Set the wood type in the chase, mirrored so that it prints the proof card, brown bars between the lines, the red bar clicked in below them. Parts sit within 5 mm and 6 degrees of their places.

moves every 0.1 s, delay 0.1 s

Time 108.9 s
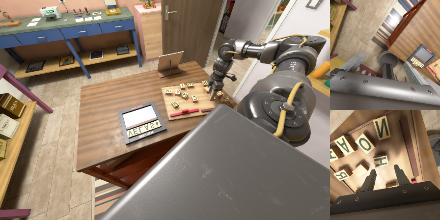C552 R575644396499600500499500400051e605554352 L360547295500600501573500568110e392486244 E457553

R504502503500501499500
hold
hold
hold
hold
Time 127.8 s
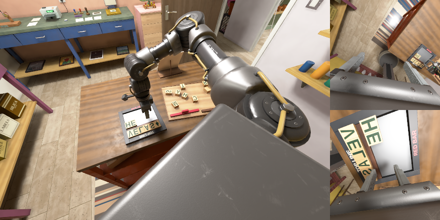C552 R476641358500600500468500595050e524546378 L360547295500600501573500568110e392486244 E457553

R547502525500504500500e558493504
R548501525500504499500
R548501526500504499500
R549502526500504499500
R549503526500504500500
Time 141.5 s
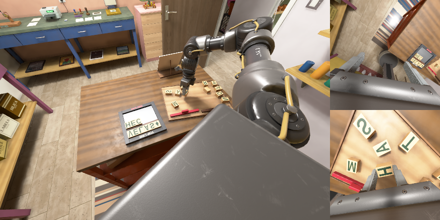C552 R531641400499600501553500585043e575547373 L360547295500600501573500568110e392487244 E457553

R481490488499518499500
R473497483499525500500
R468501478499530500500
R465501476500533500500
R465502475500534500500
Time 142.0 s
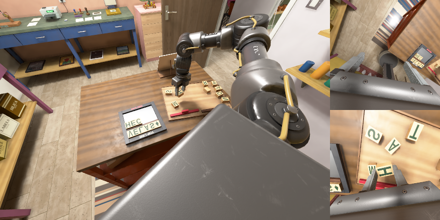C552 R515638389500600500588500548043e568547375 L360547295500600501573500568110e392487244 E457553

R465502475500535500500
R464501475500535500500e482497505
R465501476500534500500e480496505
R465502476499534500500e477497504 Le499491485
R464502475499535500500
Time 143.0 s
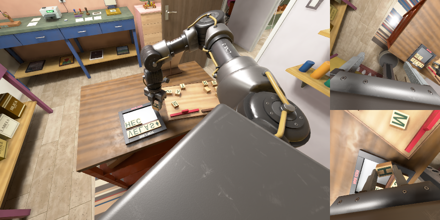C552 R481639364500600500578500437043e532547379 L360547295500600501573500568110e392486244 E457553

R466511477500533500500
R470511480500529500500
R476509484500524501500
R484506490500515501500
R491504495500508500500
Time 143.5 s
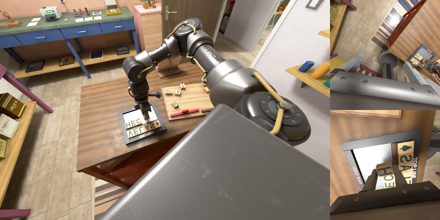C552 R468644354500600500541500409043e517551377 L360548295500600501573500568110e392486244 E457553

R496503499500504500500
hold
hold
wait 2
R499503501
R498505501
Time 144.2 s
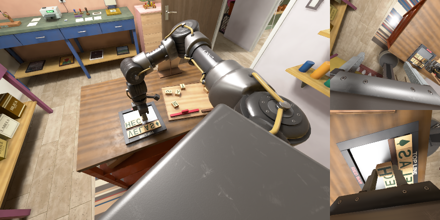C552 R467644353500600500538500408043e515552377 L360547295500600501573500568110e392486244 E457553

R498508501
R498510501
R498512501
R498513500
R497512498
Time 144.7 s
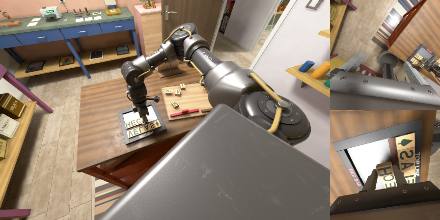C552 R466649353500600500538500408043e514555377 L360547295500600501573500568110e392486244 E457553

R496509497
R497507498
R498506499
R498505500
R498504500
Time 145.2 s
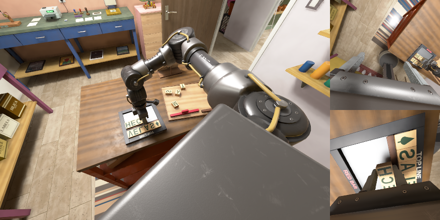C552 R466651352500600500538500407043e513557376 L360547295500600501573500568110e392486244 E457553

hold
hold
R499503501500500500510
R499502501500500500507
hold
R499500502
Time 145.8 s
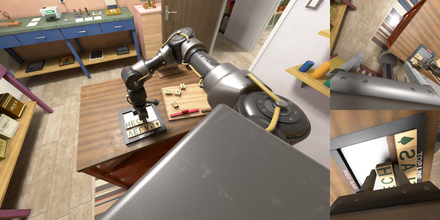C552 R466652352500600500538500407050e513558376 L360547295500600501573500568110e392486244 E457553

R499497502
R499492502
R500483502
R503477505500501499500
R509480512500504499500e518479505
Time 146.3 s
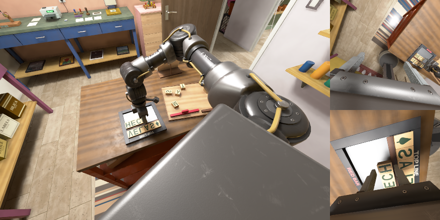C552 R466644353500600501537500407050e515553377 L360547295500600501573500568110e392486244 E457553

R516489518499506500500e525479505
R523497527499509500500e533480506
R529500534500511500500e540485506
R533502537500512500500
R533502538500513500500
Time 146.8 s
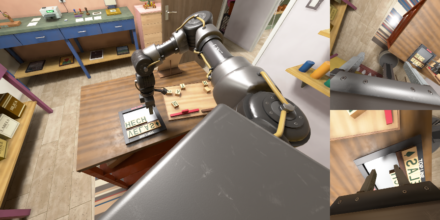C552 R479641366500600500522500402050e530546379 L360547295500600501573500568110e392486244 E457553

R534502538500513500500
R534502539500513500500
R534502539500513500500
R534502539500513499500e539497496
R534503538500513499500e537496495 Le499492486
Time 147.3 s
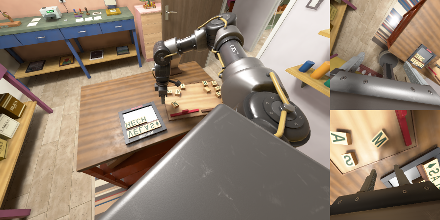C552 R500640388500600500496500400050e549546379 L360546295500600501573500568110e392486244 E457553

R534504539500513500500e535499494
R534506539500513500500 Le497489484
R533509536500512499500e528505495
R529508532501510499500
R523508526501508500500
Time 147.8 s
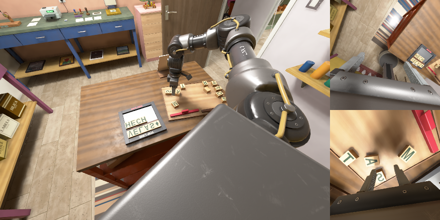C552 R515644404500600500476500403050e559549378 L360547295500600501573500568110e392486244 E457553

R514505519500506500500
R507504510
R503503505500502499500
R500502502
hold
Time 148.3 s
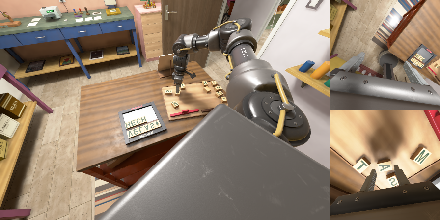C552 R520645409500600500470500405050e560550377 L360547295500600501573500568110e392486244 E457553

hold
hold
R499504502
R499508502
R499514501
R499518502
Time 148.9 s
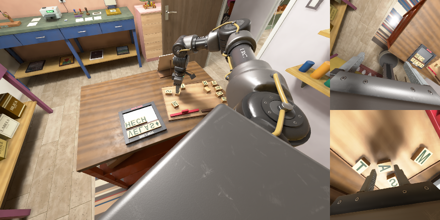C552 R520647409500600500470500405050e560552378 L360547295500600501573500568110e392486244 E457553

R499516502
R499511502500501500487
hold
hold
hold
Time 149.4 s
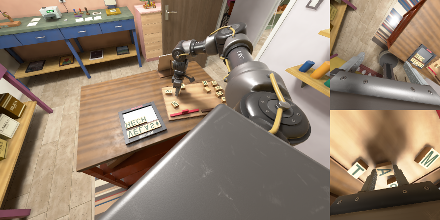C552 R520652409500600500469500405043e559554378 L360547295500600501573500568110e392486244 E457553

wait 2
R499501502500500500491
R499497501
R499492501
R499482501
R498473500500499500500
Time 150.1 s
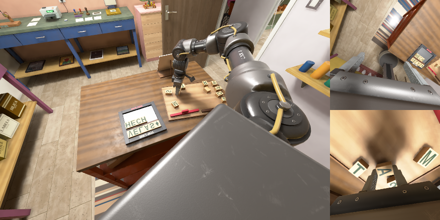C552 R520647409500600500469500405043e560552377 L360547295500600501573500568110e392486244 E457553

R494472495500497500500
R488479488500495500500
R479489478499491500500e507488498
R472497470499488499500e500491499 Le498492485
R467501464500486499500e495495501
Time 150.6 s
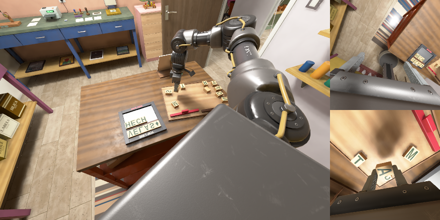C552 R512638400500600500481500402043e559547377 L360548295500600501573500568110e391487243 E457553

R463502460500484500500e490496501
R462501459499484500500 Le500491486
R463502458499484500500
R463502458499484500500
R463506458499484500500
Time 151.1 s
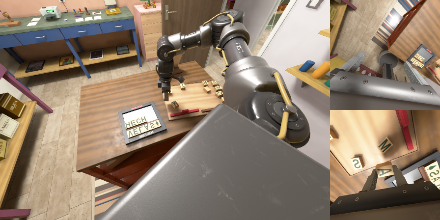C552 R495638380500600500507500400043e546545379 L360547295500600501573500568110e392487244 E457553

R462508459499484500500
R464512461500485500500
R469513466500487500500
R475512473499489500500
R483509482499492501500
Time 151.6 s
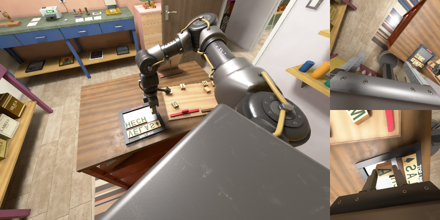C552 R478642360501600500533500406043e526549379 L360547295500600501573500568110e392486244 E457553

R490507490
R495504497500499500500
hold
hold
hold
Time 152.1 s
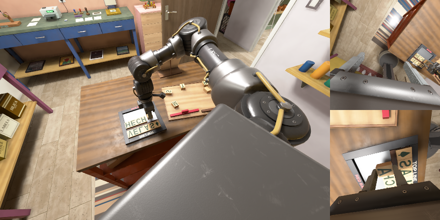C552 R474644356500600500538500407043e522550378 L360547295500600501573500568110e392486244 E457553

hold
hold
R499504501
R498506501500499500500
R498508501
R498510501
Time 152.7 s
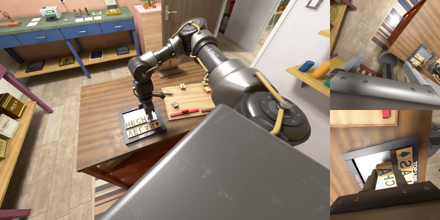C552 R474645356500600500539500408043e522551378 L360547295500600501573500568110e392486244 E457553

R499512501e502500500
R499512500
R497511499
R496510497
R496508498
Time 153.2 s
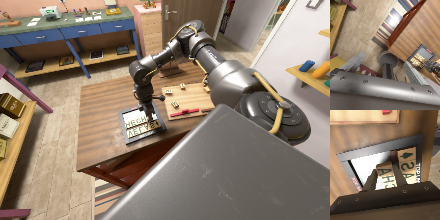C552 R473650355500600500539500408043e520554378 L360547295500600501573500568110e392486244 E457553

R498506499
R499505500
hold
hold
hold
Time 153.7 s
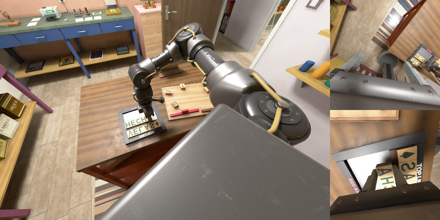C552 R473651355500600500539500408043e519555378 L360547295500600501573500568110e392486244 E457553

R499502501499500500510
R499502501499500500507
R499502501500500500500
R499501501
R499497502
R499491502
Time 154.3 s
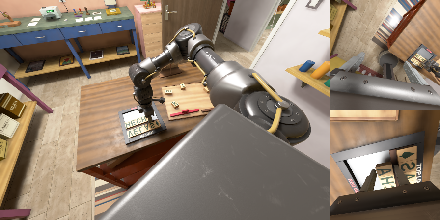C552 R473651355500600500539500408050e520554378 L360547295500600501573500568110e392486244 E457553

R500483503500499500500
R502477506500497500500
R507481515500492500500
R512488525500486500500
R519496536500480499500
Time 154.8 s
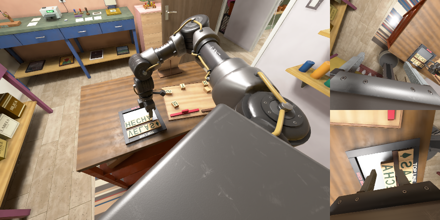C552 R476641360499600500549500413050e526548379 L360547295500600501573500568110e393486244 E457553

R523501544500476499500e536489503
R525503549499473500500e536490501
R526502551500471500500
R526502550500471500500
R526502550500471500500
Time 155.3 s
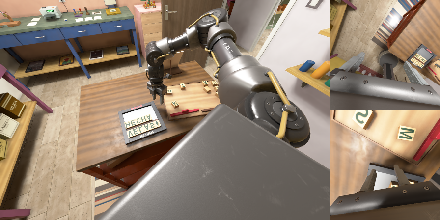C552 R489640384500600500584500445050e541545380 L360547295500600501573500568110e393486244 E457553

R526504551500471500500
R525507549501472500500
R522509543501475500500e516497499
R518510534501480499500e511498499
R511508523501487499500e513502500
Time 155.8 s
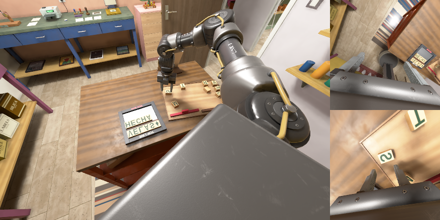C552 R502643407500600500599500488050e544546379 L360547295500600501573500568110e392486244 E457553

R505506513500493500500e514503499 Le497491485
R502502507500497500500e514498499
R500503503
hold
hold
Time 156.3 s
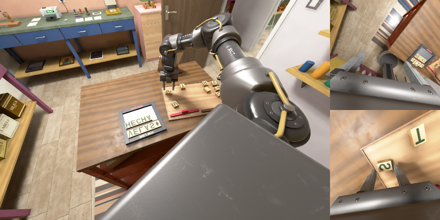C552 R504645410500600500600500495050e544548380 L360547295500600501573500568110e392487244 E457553

hold
R499504502
R499508502
R499514502
R499518502
R499516502
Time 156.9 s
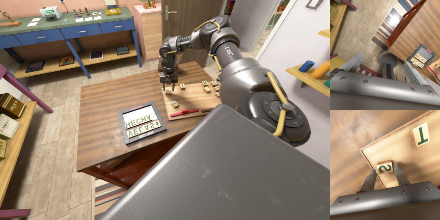C552 R504650410500600500600500495050e543551380 L360547295500600501573500568110e392487244 E457553

R499511502500500500487
hold
hold
hold
hold
R499502502500500500492
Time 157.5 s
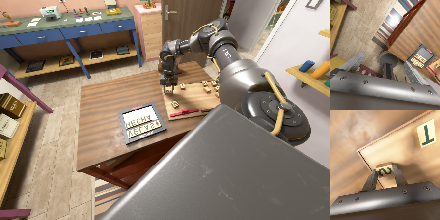C552 R504652410500600500600500495043e543552380 L360547295500600501573500568110e392487244 E457553

R499501502
R499497502
R499492502
R499482501
R499474499500501500500
R496473494500505500500
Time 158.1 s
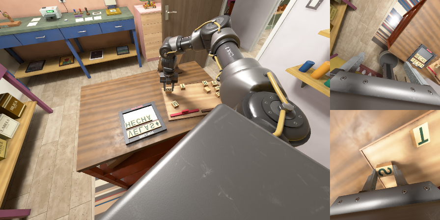C552 R504644410500600500600501494043e545548379 L360547295500600501573500568110e392487244 E457553

R492479486500510499500
R487489475499517499500
R483497465499523500500
R480501458499527500500e510497499
R479502454500530500500e502497499
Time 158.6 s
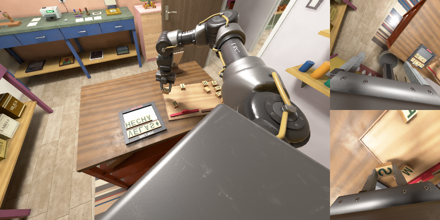C552 R497638395500600500593500463043e547545379 L360547295500600501573500568110e392487244 E457553

R477502451500531500500
R477503451499531500500
R477506453499531500500
R478511454499531500500
R481514460499527500500
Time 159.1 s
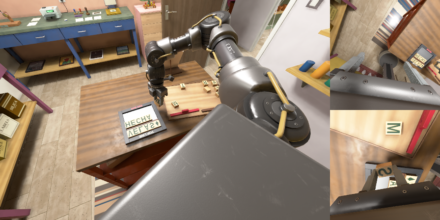C552 R486639369500600501559500419043e538548380 L360546295500600501573500568110e393486244 E457553

R484514468499522500500
R489512479499514500500
R494508489500508500500
R497504496
hold
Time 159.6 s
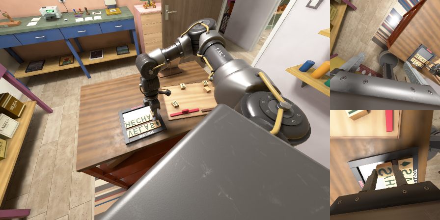C552 R481643359500600501538500408043e530552379 L360547295500600501573500568110e393486244 E457553

R499502501499500500500
hold
hold
R499503502
R500505502
